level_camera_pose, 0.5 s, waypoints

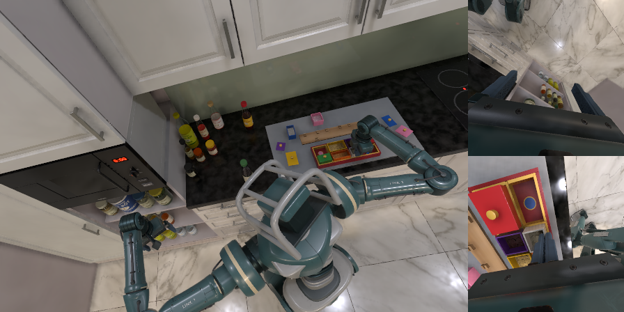R 366 1055 634, 0 100 -1, 13 -1 -99, 1. L -498 914 251, 0 100 0, -83 0 -56, 110. Base. Camera 1118, -18 82 54, 98 21 0
R592764409500600499513499401001 L375728313500600500417500444110 B500500500

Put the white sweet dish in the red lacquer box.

R592765409500600500513500401000
